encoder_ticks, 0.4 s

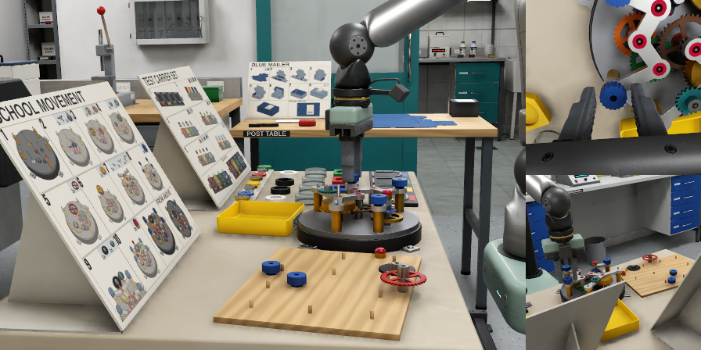R joints -43 2 -26 117 1 61 -147, 404 113 91, 0 0 -100, 29 96 0, 34. Torso joints 386. Base. Camera 410 1383 337, 12 -97 -19, -99 -12 -2
1563,2066,1753,3383,2058,2745,376,34,386,0,0,2048

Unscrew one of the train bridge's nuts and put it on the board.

1569,2066,1758,3384,2058,2743,947,34,386,0,0,2048
